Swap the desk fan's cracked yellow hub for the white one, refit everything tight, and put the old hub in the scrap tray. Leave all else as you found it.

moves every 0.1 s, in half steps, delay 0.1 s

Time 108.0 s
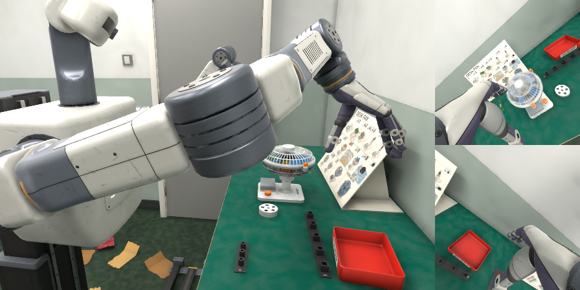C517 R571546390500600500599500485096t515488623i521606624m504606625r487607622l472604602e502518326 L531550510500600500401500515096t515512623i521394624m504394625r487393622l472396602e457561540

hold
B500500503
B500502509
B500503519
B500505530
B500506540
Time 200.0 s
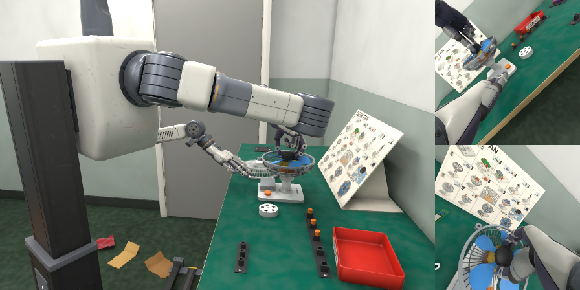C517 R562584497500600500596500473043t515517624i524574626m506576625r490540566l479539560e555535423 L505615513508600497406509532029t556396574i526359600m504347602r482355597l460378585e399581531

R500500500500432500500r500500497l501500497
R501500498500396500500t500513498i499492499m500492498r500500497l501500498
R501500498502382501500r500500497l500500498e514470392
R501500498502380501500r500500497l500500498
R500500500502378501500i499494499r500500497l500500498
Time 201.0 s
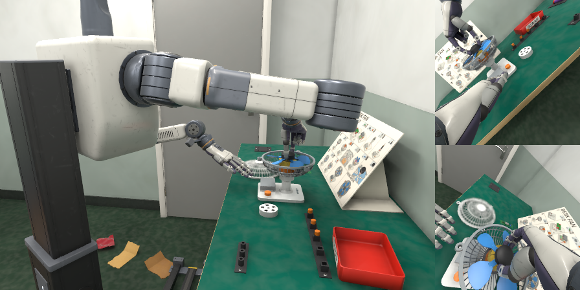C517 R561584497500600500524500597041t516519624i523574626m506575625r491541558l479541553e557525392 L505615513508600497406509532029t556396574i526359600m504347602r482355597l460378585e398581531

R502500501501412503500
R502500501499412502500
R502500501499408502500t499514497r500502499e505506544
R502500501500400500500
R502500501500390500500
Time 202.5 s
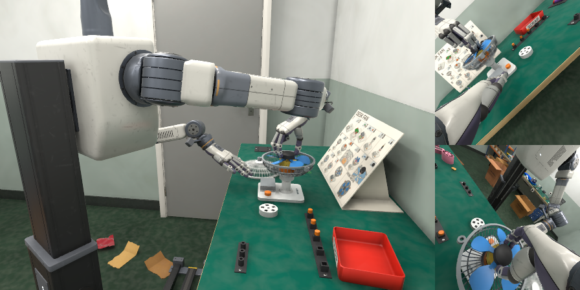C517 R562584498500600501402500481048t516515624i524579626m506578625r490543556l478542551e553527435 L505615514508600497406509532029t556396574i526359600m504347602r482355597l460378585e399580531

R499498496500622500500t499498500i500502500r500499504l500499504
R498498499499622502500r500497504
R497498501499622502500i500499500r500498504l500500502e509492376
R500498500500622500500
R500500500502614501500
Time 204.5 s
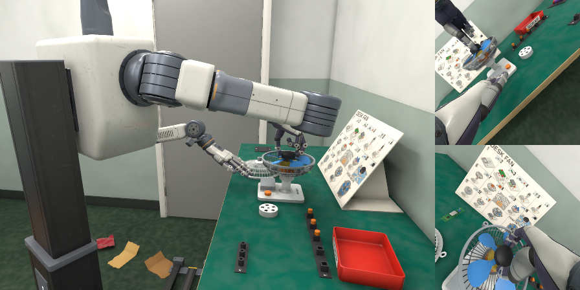C517 R562583497500600501599500487045t515516624i524577626m506577625r490540566l478539559e556533416 L505615513508600497406509532029t556396574i526359600m504347602r482355597l460378585e399580531

hold
Rt500502500i500499500m500499500
R498500499t501510499i499499499m500499499r501500499l500500499
R497500501497496501500t501515498i499497499m500497498r501500497l500500497e502494501
R499500502499464502500t501514498i499495499m500495498l501500497e510482474
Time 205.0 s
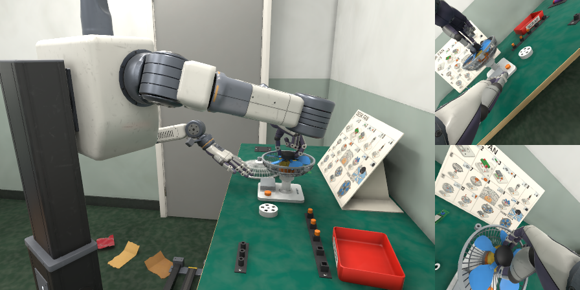C517 R562583497500600501596500473042t515518624i524574626m506575626r490540566l479539559e555536423 L505615513508600497406509532029t556396574i526359600m504347602r482355597l460378585e398580531

R502500501500424500500t501513498i499492499m500492498r500500497
R501500498500392500500r500500497l501501497
R499500497500382500500
R501500498500378500500t500513498r500500497e507470394
R500500500502378501500m500494499r500500497l500500498
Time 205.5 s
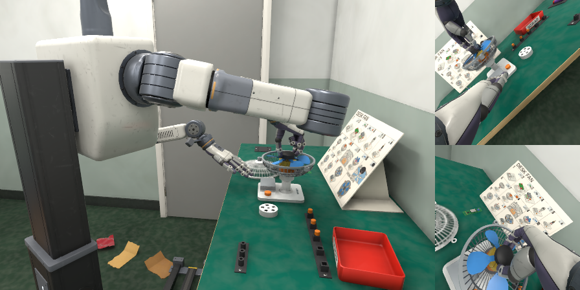C517 R562583497500600499588500548041t516518624i523574626m506574625r491540561l479540555e557530404 L505615513508600497406509532029t556396574i526359600m504347602r482355597l460378585e398580531

R500500500502386501500
R500500500502394501500t499513498i500493499r500501497l500500498e498468442
R501500498501402503500
R502500501501408503500
R502500501502412501500m500493498r499501499l500501499
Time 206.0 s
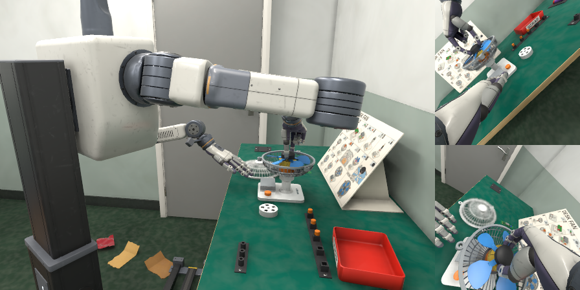C517 R561583497500600499522501598041t515518624i524574626m506575625r491541557l479540552e557524392 L505615513508600497406509532029t556396574i526359600m504347602r482355597l460378585e398580531

R502500501502412501500
R502500501502412501500
R502500501500408500500r500502499l500501499e504510542
R502500501500402500500
R502500501500390500500
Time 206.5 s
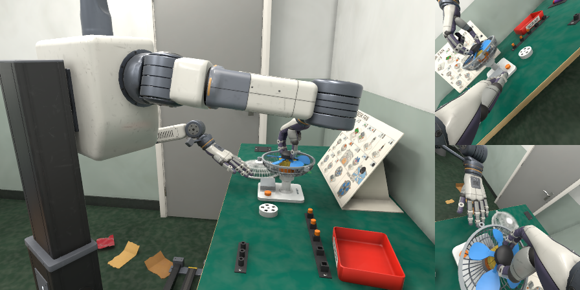C517 R562583497500600500452500588041t516518624i524574626m506574625r490543556l478542551e558526399 L505615513508600497406509532029t556396574i526359600m504347602r482355597l460378585e398580531

R501500503500382500500e498514604
R499500502500378500500
R499500502498376499500
R499500502498378499500t499511498i499494499m500495499e479494628
R499500502498378499500t499505500i500498500m500498500
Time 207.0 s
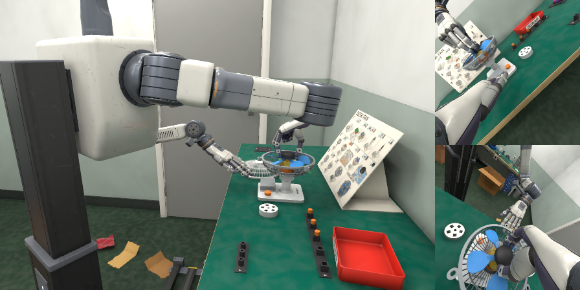C517 R562583497500600501401500512041t516518624i524574626m506574625r490543556l478542551e556528424 L505615513508600497406509532029t556396574i526359600m504347602r482355597l460378585e399580531

R500498500498384499500t500499500i500501500m500501500
R499498502498448499500t500497500i500503500m500503500
R500500500498530499500t500496500i500505500m500505500e508500477
R503502497498594499500t499495500i500507500m500505500r500498504l500499503
R502500494498618499500t499497500
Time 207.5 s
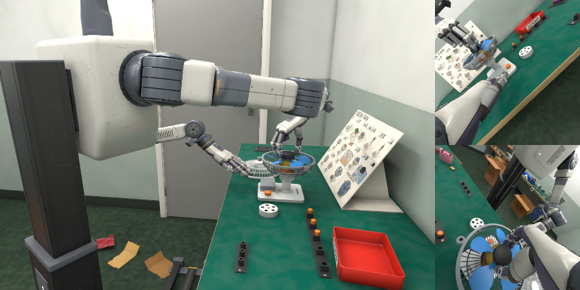C517 R562583498500600501400500492050t516514625i524579626m506579626r490542556l478541551e555527430 L505615513508600497406509532029t556396574i526359600m504347602r482355597l460378585e398580531

R501500496498622499500i499502500r500498507l501498506e523502379
R498498499500622500500t499500500l500499503
R497500501500622500500r500499504
R498498499502620501500r500500502l500500502
R501500498502614501500r500500502e499476408
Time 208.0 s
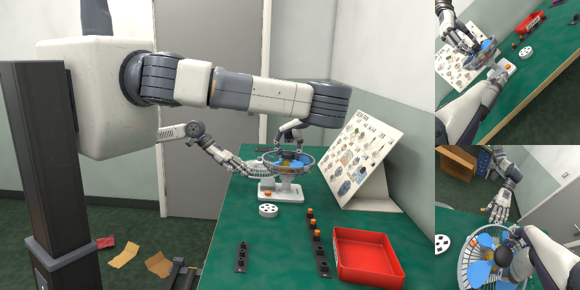C517 R562583498501600499430501571054t515512625i523581626m506581626r490540564l478540556e558527408 L505615513508600497406509532029t556396574i526359600m504347602r482355597l460378585e398580531

R501500498502602501500r500500502
R497498501502592501500l500500502
R497498501502588501500
R497500501500584500500e497500480
R500500500500584500500l501500501e496520492
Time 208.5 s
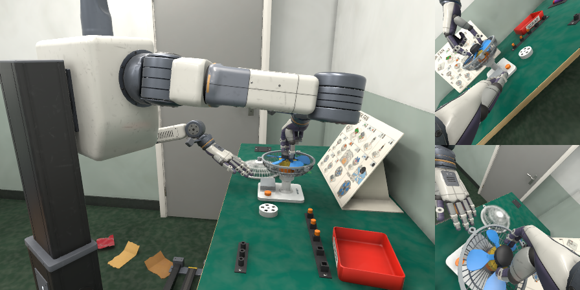C517 R562583497500600500501500600054t515512625i523581626m506581626r490540566l478539559e557522393 L505615513508600497406509532029t556396574i526359600m504347602r482355597l460378585e398580531

R500502500500590500500
R502500501500596500500
R501500503500604500500
R501498503500612500500
R501500503500620500500
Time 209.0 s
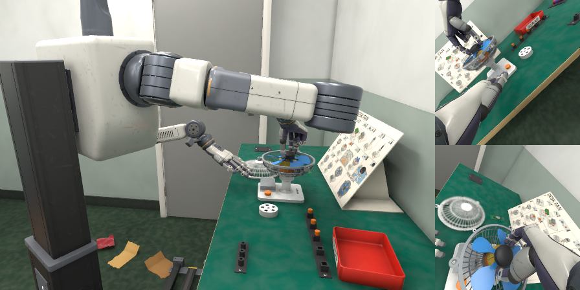C517 R561583497499600500576501565054t515512625i523581626m506581626r490540566l479539560e557528398 L505615513508600497406509532029t556396574i526359600m504347602r482355597l460378585e399581531

R501500503498620499500t500502500i500498500m500497500e497526601
R500502500498620499500t500511500i500489500m500495500
R500500500498620499500m500495500e484522613
R498500499496592499500t500505500i500494500m500495500
R498500499496550501500t501498499i500499499m500495499
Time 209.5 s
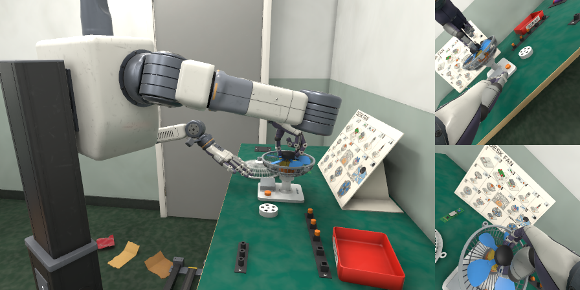C517 R562583497500600501598500480043t514518625i524575626m506576626r490540566l479539560e555534421 L505615513508600497406509532029t556396574i526359600m504347602r482355597l460378585e399580531

R500500500497516501500t501504499i500495499m500498499
Rt502510499i499493499m500497499r500500498l500500498
R498500499t502515498i499491499m500495499r500500497
R498500499500486500500t502516498l501500497
R500500500500448500500i499491498r500500497
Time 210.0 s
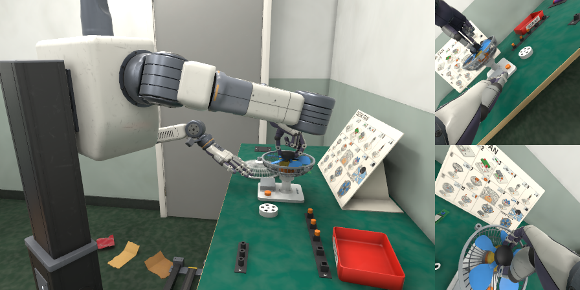C517 R562583497500600500596500473041t515518625i524574626m506575625r490540564l479539558e555534423 L505615513508600497406509532029t556396574i526359600m504347602r482355597l460378585e399580531

R501500498500408500500t501514497m500494498r500500497l501500498
R501500498500384500500r500500497l500500498e516470397
R499500497500380500500
R500500500500378500500r500500497l500500498
R500500500502382501500
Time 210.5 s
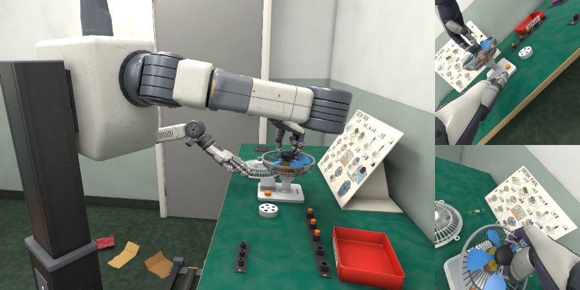C517 R562583497500600499583501555041t515518624i525574625m506574625r491540560l479540555e558529402 L505615513508600497406509532029t556396574i526359600m504347602r482355597l460378585e398581531

R500498500502390501500t500514498r500501497l500501498e497470431
R501500498502398501500
R500500500502404501500
R502498501501410503500r499501499l500501498
R502498501501412503500
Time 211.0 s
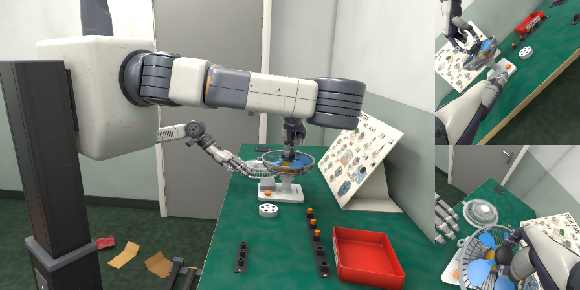C517 R561583497500600499516501599041t515518624i525574625m506574625r490541557l479541552e557524392 L505615513508600497406509532029t556396574i526359600m504347602r482355597l460378585e398580531

R502498501502412501500
R502500501502410501500t500514498r500502499e504504531
R502500501500406500500
R502498501500396500500
R501500503500386500500e502514594
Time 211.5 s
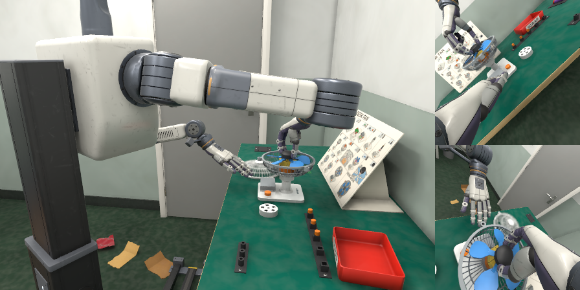C517 R562583497500600500454500589041t515518625i525574625m506574625r490543556l478541551e558525397 L505615513508600497406509532029t556396574i526359600m504347602r482355597l460378585e398580531

R501500503500380500500
R499498502500378500500
R499500502500378500500
R499500502497376501500t499509498i499494499m500497499e474490629
R499498502498378499500t500502500i500499500m500499500
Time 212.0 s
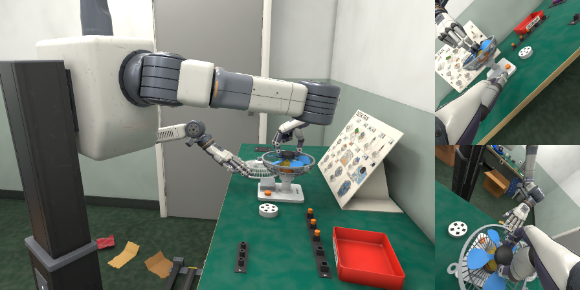C517 R562583497500600502400500504041t515518625i525574625m506574625r490543556l478541551e556527426 L505615513508600497406509532029t556396574i526359600m504347602r482355597l460378585e399580531

R499498502496404499500t500498500i500502500m500502500
R499500502498480499500t500497500i500504500m500504500
R501500498496560499500t499494500i500506500m500506500r500500501l500500501
R502500494498608499500i499505500r500498504l500499503e529508404
R502500494499620502500t500497500i499503500r500499503l501497504
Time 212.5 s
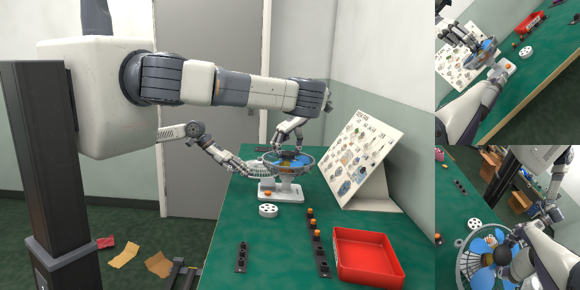C517 R562583498500600500400500499053t515512625i525580626m506580625r490542557l478541552e555527428 L505615513508600497406509532029t556396574i526359600m504347602r482355597l460378585e398580531

R501498498500624500500t500500499r500498506l501498505
R498498499500624500500t500501500r500499505l500499503e514494373
R497498501500624500500r500500504l500500502
R498500499501618503500r500500502l500500502
R498500499501608503500r500500502
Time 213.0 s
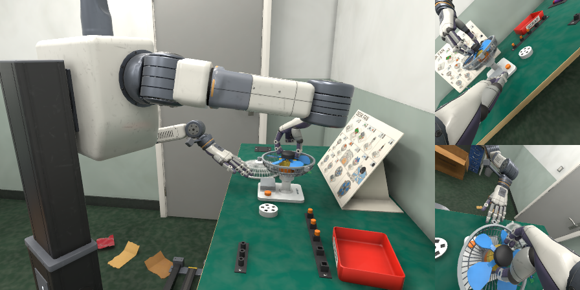C517 R562583498501600499436501577054t515512625i524581626m506581625r490541564l478539557e558526406 L505615513508600497406509532029t556396574i526359600m504347602r482355597l460378585e398580531

R499500497502598501500l501500502
R499498502503590499500r500500502e498470459
R497498501502586501500i500499500l500500501
R497500501500584500500e497502484
R498502499499586502500
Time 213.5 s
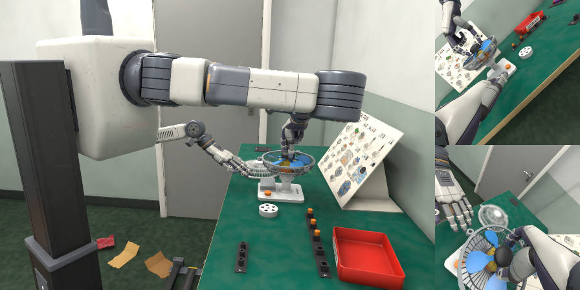C517 R561583497500600500506500600053t515513625i524581626m506581625r490540566l479539559e558521393 L505615513508600497406509532029t556396574i526359600m504347602r482355597l460378585e398580531

R502502501500592500500
R502498501500598500500
R501498503501608498500
R501500503500614500500
R501500503500620500500
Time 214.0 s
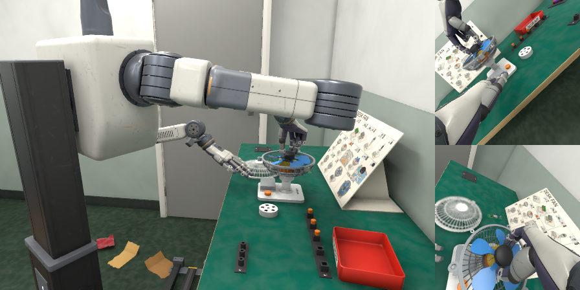C517 R561583497499600500574500567053t515513625i524581626m506581625r490541566l478539559e558526396 L505615513508600497406509532029t556396574i526359600m504347602r482355597l460378585e398580531

R502500501498622499500t500507500i500493500m500493500
R500500500498622499500t500502500i500499500m500499500
R500500500496612499500t500507499i500497499m500497499r500500498l501500499e483524605
R497500501498574499500t500499500i500494500m500495500r499500500l501500500
Rt500499500i500495500m500496501
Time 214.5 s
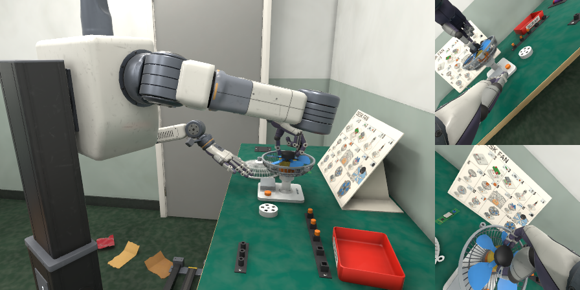C517 R562583498500600501597500476044t515517624i524576625m506577625r490540565l479539559e555533422 L505615513508600497406509532029t556396574i526359600m504347602r482355597l460378585e399580531

R501502498497508501500t500502500i500501500m500501500r500500501
R501502498t501508499i499500499m500500499r500500499l500500499
Rt501513498i499497499m500497498r500500497l500500498
Rt501512498i499493499m500494499l501500497
R500500500t501512498i499492499m500493499r500500497
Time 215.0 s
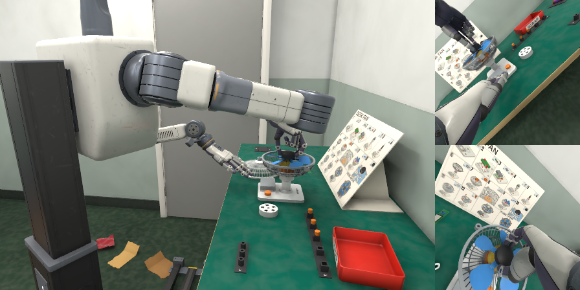C517 R562583497500600500596500473042t515519624i524576625m506577625r490540564l479539558e555533423 L505615513508600497406509532029t556396574i526359600m504347602r482355597l460378585e399580531

R500500500500490500500r500500497l501501497
R501500498500452500500
R501500498500412500500t500512498r500500497l500500498
R501498498502386501500r500501497l500500498e516470397
R501498498502380501500
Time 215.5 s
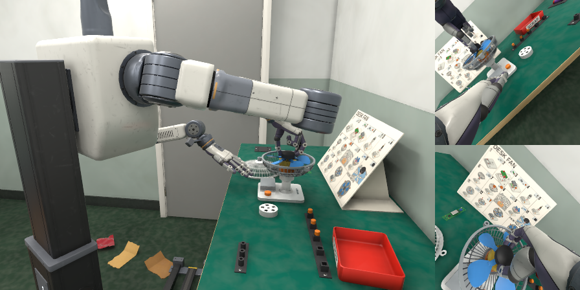C517 R562583497500600500598500517041t516519624i523574625m506575625r490540560l479539554e557531412 L505615513508600497406509532029t556396574i526359600m504347602r482355597l460378585e398580531

R501498498502378501500i500494499r500501497l500501498
R500500500500380500500
R500500500502386501500e497472427
R500500500501392503500t499512498r500501499l500501499e500454453
R501500498501400503500e502450477
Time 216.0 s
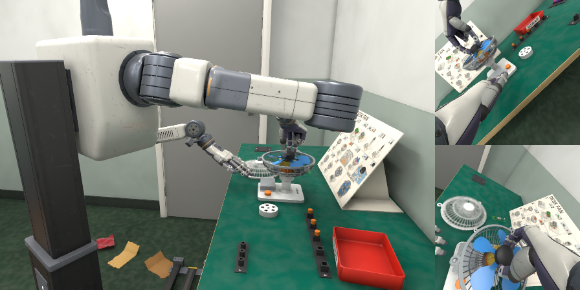C517 R561583497500600499544501590041t515519624i524574625m506575625r490541557l478541551e557524393 L505615513508600497406509532029t556396574i526359600m504347602r482355597l460378585e398580531

R502498501502408501500
R502498501502414501500
R502498501502416501500
R502498501502414501500
R502498501499412502500
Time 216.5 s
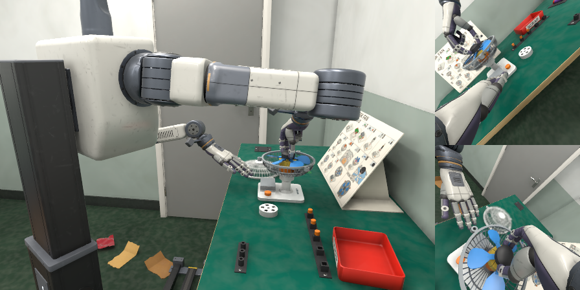C517 R561583497500600500476500597041t515519624i524574625m506575625r490542556l478541551e558521395 L505615513508600497406509532029t556396574i526359600m504347602r482355597l460378585e398580531

R502498501499398502500
R501498503499388502500e502516592
R501498503500380500500
R501498503500380500500
R499498502500378500500e484502626
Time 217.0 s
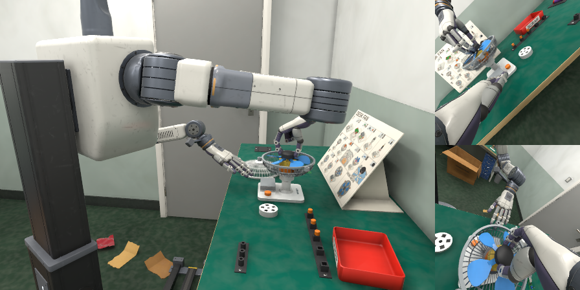C517 R562583497501600500414500552041t515519624i524574625m506575625r490542556l478541551e558525409 L505615513508600497406509532029t556396574i526359600m504347602r482355597l460378585e399580531

R499498502497378501500
R499498502498378499500
R499498502498388499500e469488602
R499498502498424499500
hold
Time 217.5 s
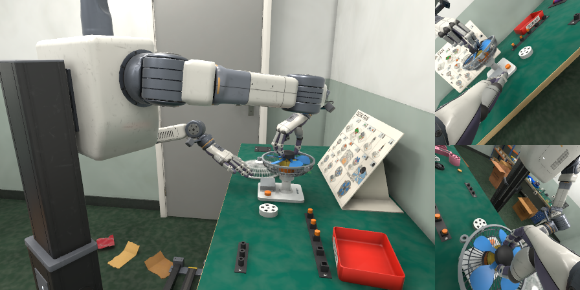C517 R562583497500600501407500462041t515519624i524574625m506575625r490542556l478541551e553525435 L505615513508600497406509532029t556396574i526359600m504347602r482355597l460378585e399580531

hold
hold
hold
R499494502
R499492502
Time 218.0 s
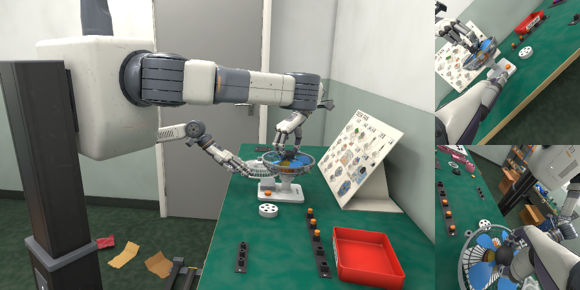C517 R562583497500600500411500455041t514519624i524574625m506575625r490542556l478541551e552524439 L505615513508600497406509532029t556396574i526359600m504347602r482355597l460378585e399580531

R500492500
hold
hold
hold
R500472500
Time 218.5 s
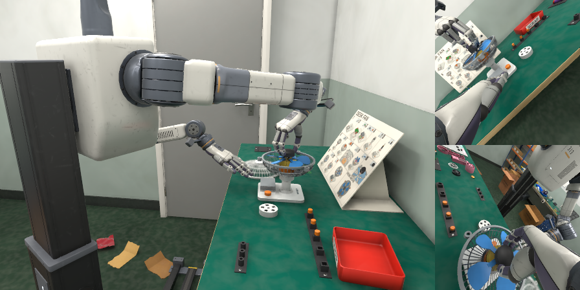C517 R562581497500600500411500455041t514519624i524574625m506576625r490542556l478541551e552523439 L505615513508600497406509532029t556396574i526359600m504347602r482355597l460378585e399580531

R498448493
R490440462
R481460425500502500500e532482405
R477484394500504500500e534490372
R474504384499506502500e525498368
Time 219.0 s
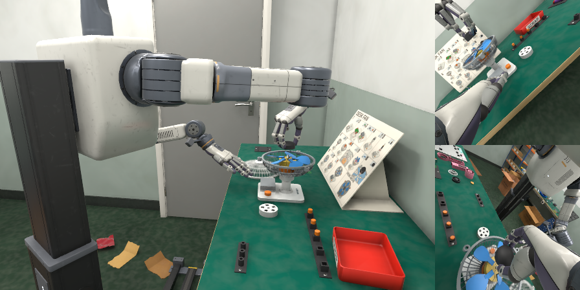C517 R559572486501600500410501456041t514519624i524574625m506576625r490542556l478541551e557519424 L505615513508600497406509532029t556396574i526359600m504347602r482355597l460378585e398580531

R474524384499506502500e515506376
R473534388499506502500
R474544390499506502500
R474550390
R476560396499504502500
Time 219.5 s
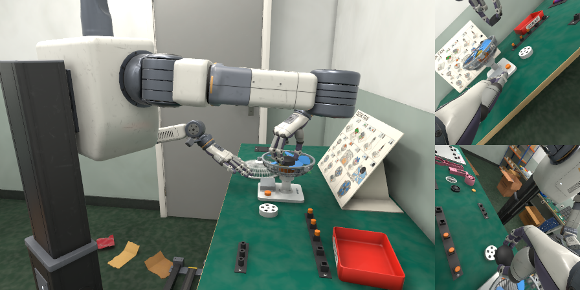C517 R553579463500600500408500460041t514519624i524574625m506576625r490542556l478541551e559521401 L505615513508600497406509532029t556396574i526359600m504347602r482355597l460378585e398581531

R478570403500504500500
R480580414500504500500
R481590425500504500500e483508443
R485600437
R488604451
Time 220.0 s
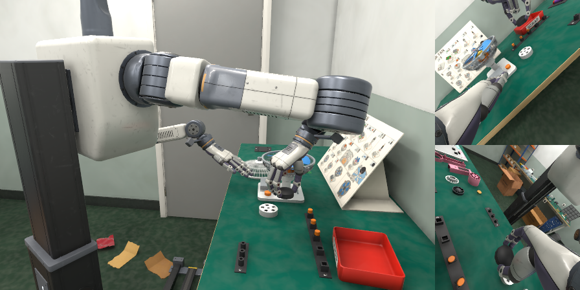C517 R548597442500600500407500463041t514519624i524574625m506576625r490542556l478541551e555524381 L505615513508600497406509532029t556396574i526359600m504347602r482355597l460378585e399581531

R494596470499502502500
R497584484
R500560494
R499540497
R500524500501500498500
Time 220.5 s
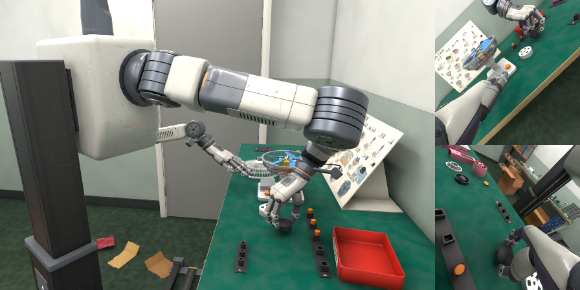C517 R547616436499600500407499464041t514519624i524574625m506576625r490542556l478541551e553529381 L505615513508600497406509532029t556396574i526359600m504347602r482355597l460378585e398580531

R499518502
hold
R500504500
hold
hold
Rt501506499i499497499m500497499
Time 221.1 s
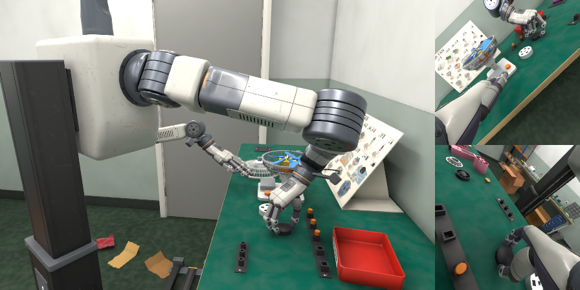C517 R547619436500600500407500464041t514519624i524574625m506576625r490542556l478541551e553531382 L505615513508600497406509532029t556396574i526359600m504347602r482355597l460378585e398580531

R500498500t499500500i500499500m500499500
Rt500498500i500502500m500502500
R500496500t500496500i500504500m500504500
R500482500t501495500i500506500m500506500r500499502l500499501
R500468500r500499504l501497503
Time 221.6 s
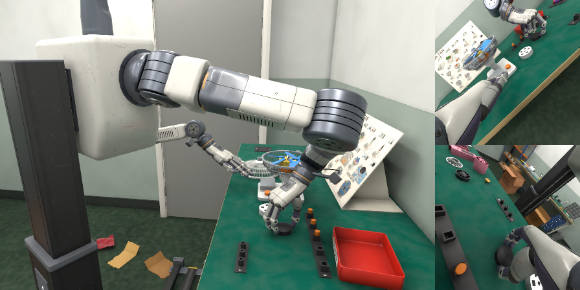C517 R547619436500600500407500464047t514515624i524577625m506579625r490542556l478541551e553530381 L505615513508600497406509532029t556396574i526359600m504347602r482355597l460378585e398580531

R500464500m500502500l501498505
R498470499r500499506
R500484500
Ri499500500r500499505l500500502
R500500500r500500502
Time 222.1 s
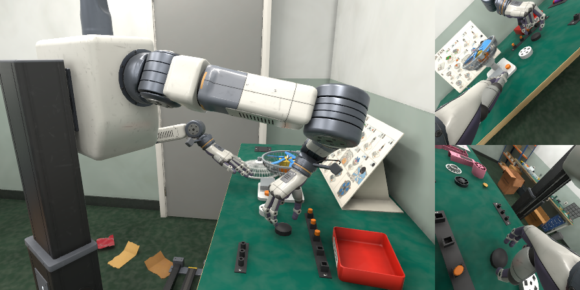C517 R547612436500600500407500464054t515512624i524581625m506582625r490540564l479539556e553528379 L505615513508600497406509532029t556396574i526359600m504347602r482355597l460378585e398580531

Rr500500502l500500502
hold
Ri500502501m500499500
Rt500495501i498508502m500489497
Rt500486501i495516501m499471480
Rt500480499i494520498m500465461l500500501
Rt501482498i494516497m501476457
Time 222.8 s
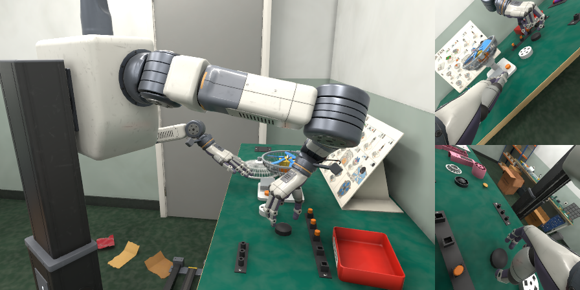C517 R547612436500600500407500464058t515506625i521590627m505568619r490540566l479539558e553528379 L505615513508600497406509532029t556396574i526359600m504347602r482355597l460378585e398580531

Rt500489498m501491471
Rt500495499i498503499m501499489
Rm500499495
hold
R500486500t500511501i499488502
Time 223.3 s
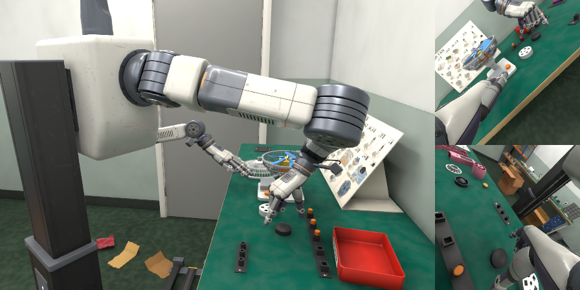C517 R547612436500600500407500464072t515488623i515606624m506544576r490540566l478539559e553528379 L505615513508600497406509532029t556396574i526359600m504347602r482355597l460378585e398580531

R499460502i500488502
R503430510500506500500t500514501i500487501e500472487
R506410524500514500500t500503500i500498500
R512402543500528500500t500507501i500493501m500500498r500500498l501501499
R517408564500540500500t500502500i500499500m500501500r499500500l501500500
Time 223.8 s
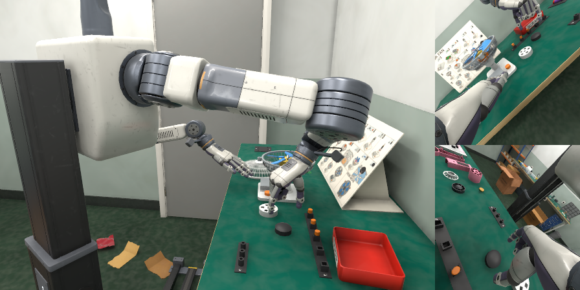C517 R547602438500600500406500467051t515502625i515592626m506543574r490540566l478539559e553524377 L505615513508600497406509532029t556396574i526359600m504347602r482355597l460378585e398580531

R521420582500552500500t500507500i500495500m500500499r500500499
R525434594499558502500t500510500i500492500m500500497r500500497l500500498
R526446603499564502500t500499500i500501500m500500501r500500501l500500501
R527456606500566500500t500504500i500496500m500500501r500501500l500501500e513492545
R528462610500570500500t500495499i500504499m500500503r500500502l500500502e511490540
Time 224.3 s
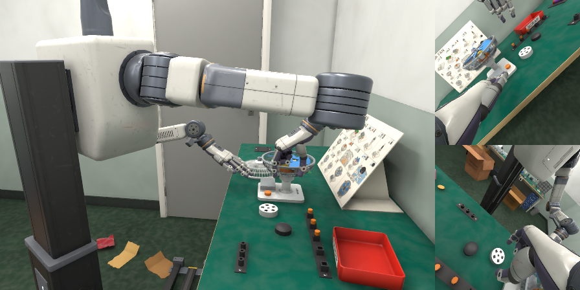C517 R553583459500600500401500513041t515509625i515586626m506543572r490540565l479539559e556522385 L505615513508600497406509532029t556396574i526359600m504347602r482355597l460378585e399580531

R528470610501572498500e510490542
R528480615502574501500
R528490615501572498500
R529502608501570498500
R526512597501562498500
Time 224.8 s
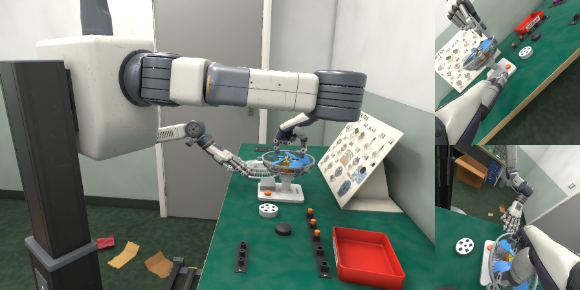C517 R559577482499600500420500560045t515505624i515588625m506543574r490540566l479539560e558521394 L505615513508600497406509532029t556396574i526359600m504347602r482355597l460378585e399580531

R519520575503548499500
R512528549503532499500
R506526525501518498500
R503518510e501498509
R501506503
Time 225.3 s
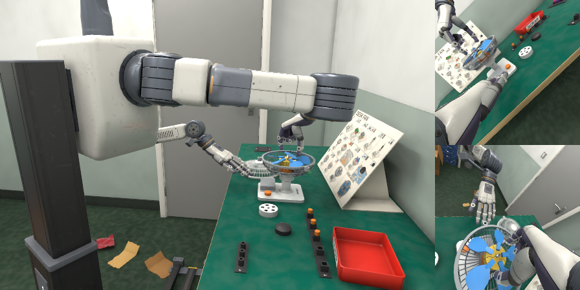C517 R563582499499600500447500585046t515505624i515588625m506543574r490540566l479539560e558523402 L505615513508600497406509532029t556396574i526359600m504347602r482355597l460378585e398580531

hold
hold
hold
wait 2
R498512499500498500500
R498524499500496500500
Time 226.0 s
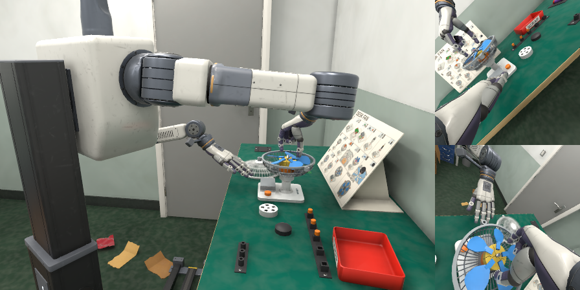C517 R563582499500600500447500585046t515505624i515588625m506543574r490540566l479539560e559522402 L505615513508600497406509532029t556396574i526359600m504347602r482355597l460378585e398580531

R498534499
R501534498
R501530498
R502522501
R500512500
